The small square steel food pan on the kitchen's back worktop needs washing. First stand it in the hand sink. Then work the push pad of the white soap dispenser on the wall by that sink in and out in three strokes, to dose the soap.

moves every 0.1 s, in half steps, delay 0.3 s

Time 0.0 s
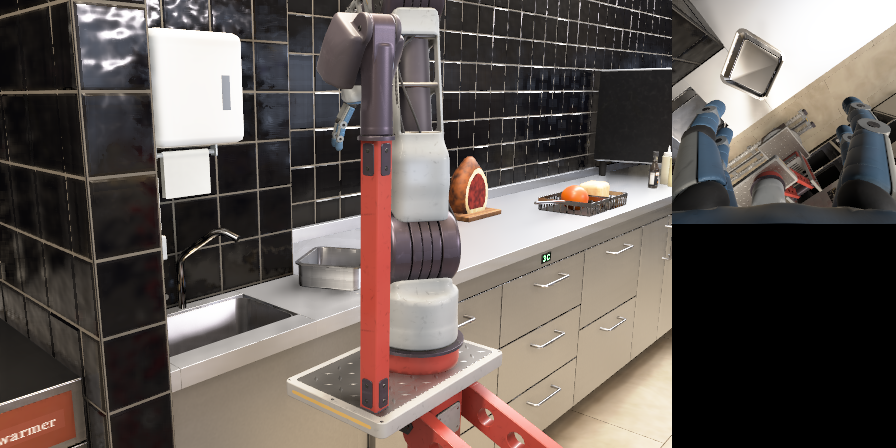C511 R517516633511598519596484523126t518426647i518574647m482574647r482426647e530448529

hold
B500496499
B500486495
B499472490
B499458485
B499448482
B500441480
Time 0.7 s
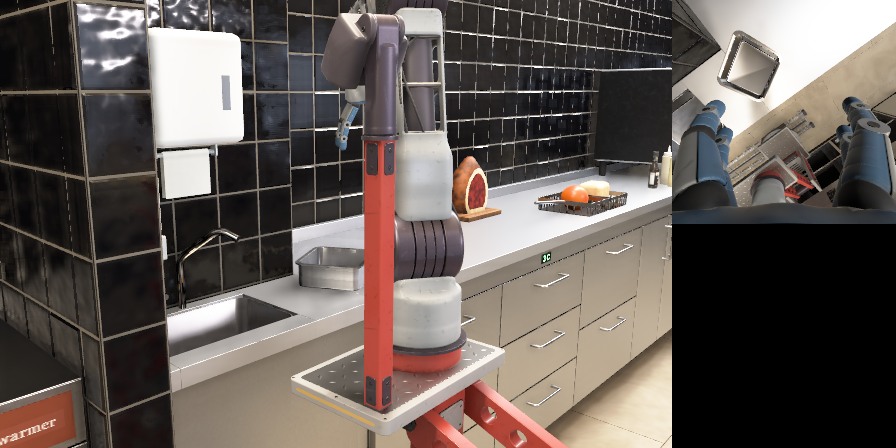C511 R521516636512597519596484522126t518426647i518574647m482574647r482426647e532448531

B501438479
B502439479
B503443480
B503451483
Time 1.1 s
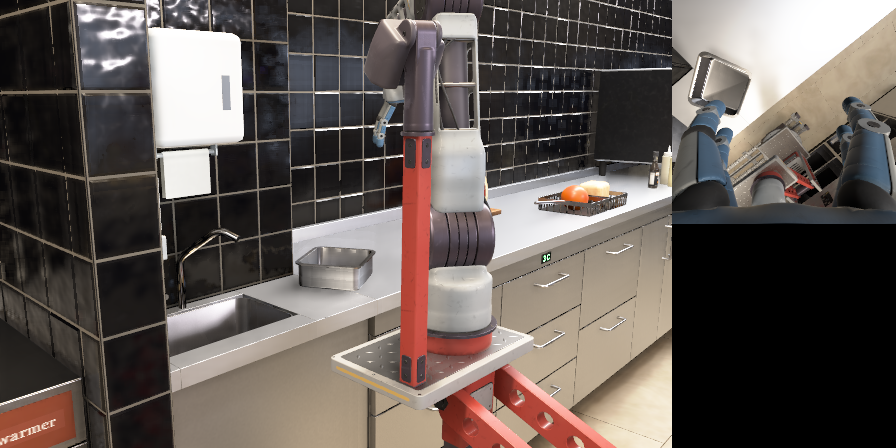C511 R547516656513598518597484517126t518426647i518574647m482574647r482426647e550448549

B502461486
B502473490
B502487495
hold
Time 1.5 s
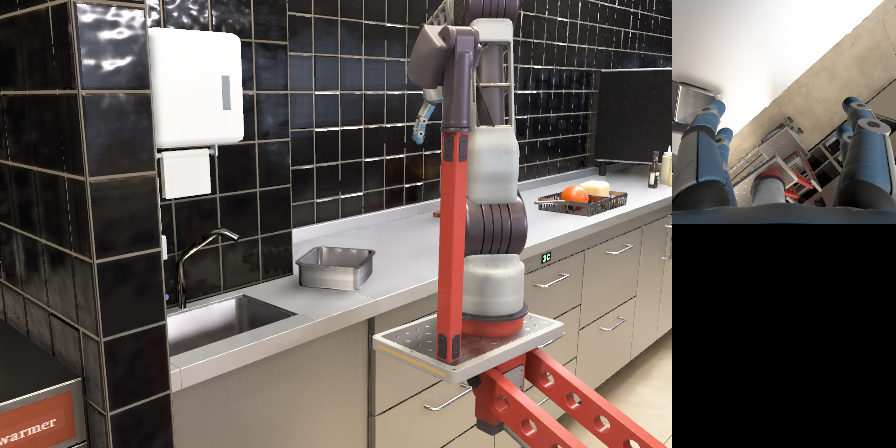C511 R573516676514598517598484511126t518426647i518574647m482574647r482426647e572448570

hold
hold
hold
hold
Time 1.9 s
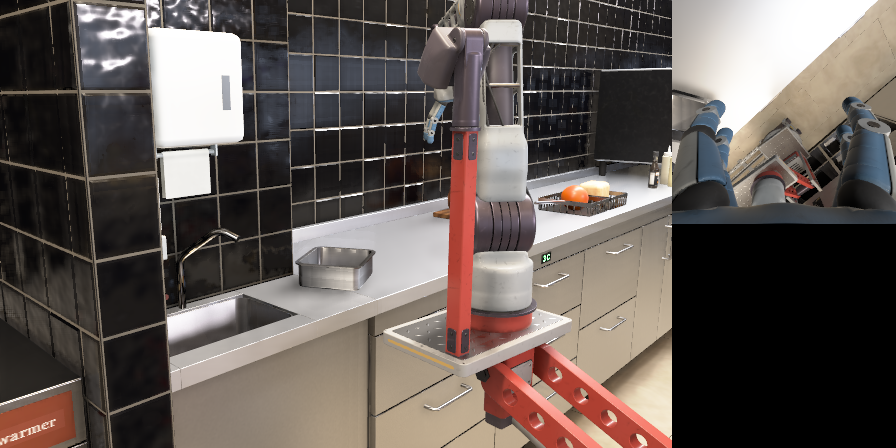C511 R579516680514598517598484510126t518426647i518574647m482574647r482426647e578448576

R483514500500490506500t500502500i500498500m500498500r500502500
R465528498500480513500t500506500i500494500m500494500r500506500
R452538496499472515500t500509500i500491500m500491500r500509500
R446544496498468518500t500510500i500490500m500490500r500510500
R443548495499466520500t500509500i500490500m500490500r500510500
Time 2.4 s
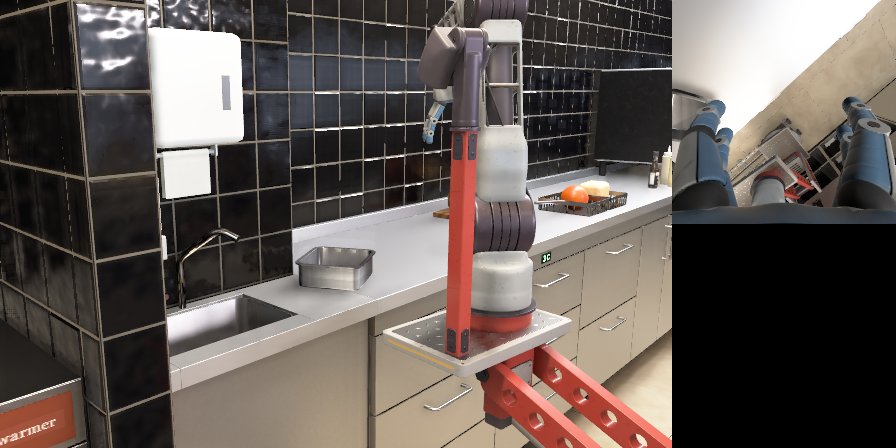C511 R577517680512598518598486512126t518427647i518573647m482573647r482427647e578448575

R442548493500466519500t500507500i500490500m500490500r500510500
R440548494500466519500t500505500i500490500m500490500r500510500
R438548495501466521500t500505500i500489500m500489500r500511500
R440550494501466521500t500506500i500489500m500489500r500511500
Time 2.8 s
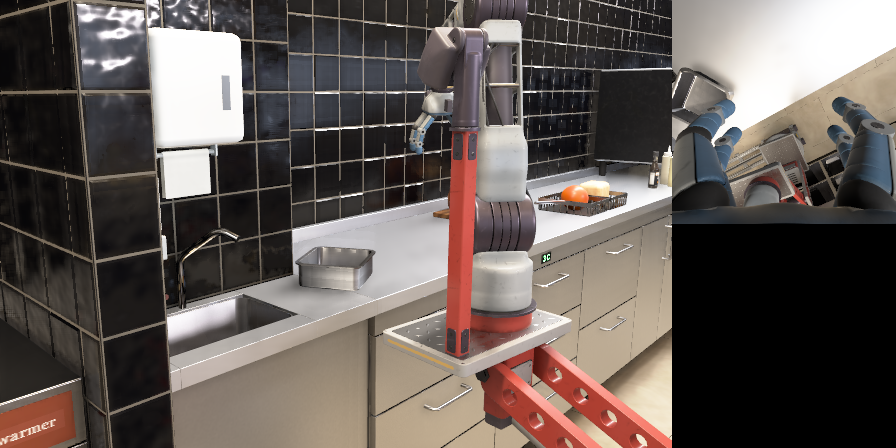C511 R566526679495598517594498534105t518439647i518561647m482561647r482439647e578448576

R440550494500466519500t500508500i500489500m500489500r500511500
R438552495500466519500t500508500i500489500m500489500r500511500
R438552493501466521500t500508500i500489500m500489500r500511500
R438552493503466520500t500508500i500489500m500489500r500511500
